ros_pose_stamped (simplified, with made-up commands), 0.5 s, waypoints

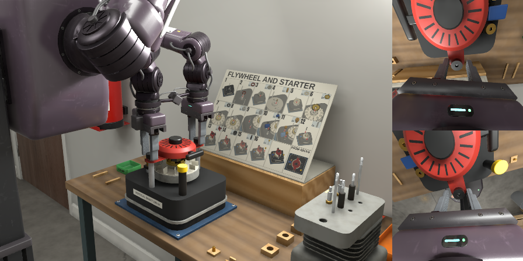R 324 -2 203, 0 0 -100, -19 -98 0, 40. L 511 -3 202, 0 0 -100, 19 98 0, 40. Base. Camera -332 -818 598, 68 66 -30, 70 -72 0
right_pose: {position: {x: 0.3239, y: -0.0015, z: 0.2029}, orientation: {x: -0.995, y: 0.098, z: 0.000, w: 0.000}}
right_gripper: {position: 0.0403}
left_pose: {position: {x: 0.5110, y: -0.0030, z: 0.2020}, orientation: {x: -0.098, y: -0.995, z: -0.001, w: 0.001}}
left_gripper: {position: 0.0403}
base: {forward: 0.0000, left: 0.0000, turn_left: 0.000}

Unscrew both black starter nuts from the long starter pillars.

right_pose: {position: {x: 0.3238, y: -0.0018, z: 0.2029}, orientation: {x: -0.859, y: 0.511, z: 0.002, w: 0.000}}
left_pose: {position: {x: 0.5111, y: -0.0029, z: 0.2022}, orientation: {x: -0.511, y: -0.860, z: 0.001, w: -0.002}}
base: {forward: -0.0001, left: 0.0005, turn_left: 0.000}
